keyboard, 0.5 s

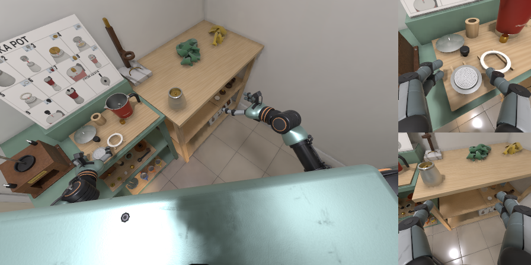R 171 517 429, -52 45 72, 81 0 59, 118, tips 0 -68 145, 12 67 147, -12 67 147. L -455 595 216, -40 50 77, 91 13 39, 80, tips 0 49 145, 12 -48 147, -12 -48 147. Base. Camera 1430, 0 88 47, 100 0 0

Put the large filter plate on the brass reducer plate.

R> x1 L> d1 f2 x1
